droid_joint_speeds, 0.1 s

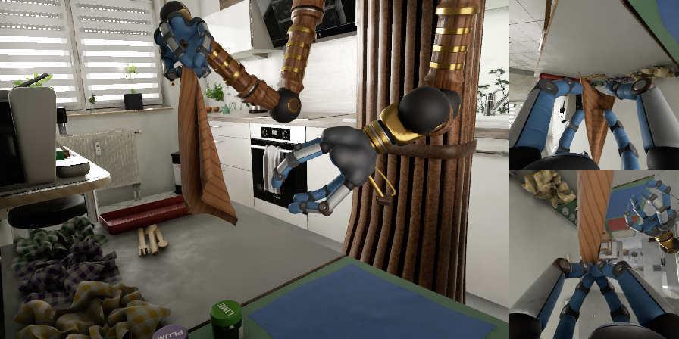R joints -9 16 14 118 55 -102 -92, 663 -38 1159, 30 81 -50, -54 58 62, 7, tips 0 -14 177, 6 -2 174, 1 13 175, -10 2 175. L joints 44 -19 -23 117 49 -82 -120, 550 126 904, 52 -67 -53, 33 73 -60, 65, tips 0 42 179, 42 0 179, 0 -42 179, -42 0 179. Torso joints 493. Base. Camera 1007 630 1100, -58 -79 -22, -80 60 -5

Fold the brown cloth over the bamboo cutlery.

[0.00, 0.00, 0.00, 0.00, 0.00, 0.00, 0.01, 1.00, 0.000, 0.000, 0.000, 0.000, 0.000, 0.000, 0.000, 0.000, 0.000, 0.000, 0.000, 0.000, 0.41, -0.07, -0.28, 0.01, -0.08, -0.13, -0.11, 0.67, 0.000, 0.000, 0.000, 0.000, 0.000, 0.000, 0.000, 0.000, 0.000, 0.000, 0.000, 0.000, -0.003, 0.000, 0.000, 0.00]
